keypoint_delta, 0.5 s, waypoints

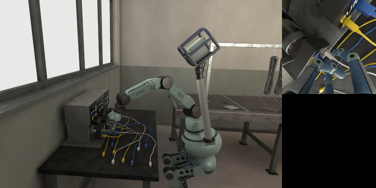R -216 545 1132, -41 91 -2, 91 41 3, 28, tips 0 29 102, 17 9 147, -17 9 147. Base. Camera 599, 1 24 97, 100 -3 0

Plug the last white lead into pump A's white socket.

R536515495465470517464490507t500500500i500500501m500500501 B500500500
